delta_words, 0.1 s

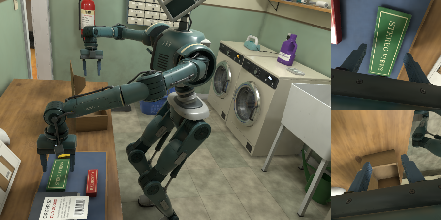R -319 503 1316, 13 94 -30, 93 0 37, 60. L -275 614 695, -1 100 0, -98 0 -18, 75. Base. Camera 1463, 6 45 89, 99 -14 0

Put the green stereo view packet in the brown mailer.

R right 0 L down 19 tipaway 0 B500500500
